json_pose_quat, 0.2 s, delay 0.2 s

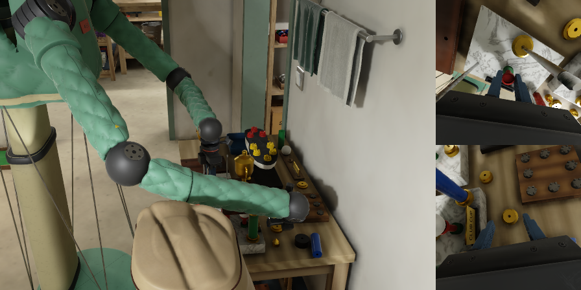R 806 -422 50, -6 64 -76, 99 10 0, 60. L 583 -181 82, 0 1 -100, 34 -94 -1, 25. Base. Camera 548 -1619 980, 4 88 -46, 100 -4 0
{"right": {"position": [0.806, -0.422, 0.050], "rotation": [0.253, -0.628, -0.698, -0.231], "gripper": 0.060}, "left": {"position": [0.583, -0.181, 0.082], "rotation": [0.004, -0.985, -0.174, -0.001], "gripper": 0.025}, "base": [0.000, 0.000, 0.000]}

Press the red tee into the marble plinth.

{"right": {"position": [0.807, -0.422, 0.049], "rotation": [0.254, -0.628, -0.698, -0.231]}, "left": {"position": [0.582, -0.181, 0.066], "rotation": [0.003, -0.985, -0.175, -0.002], "gripper": 0.000}}
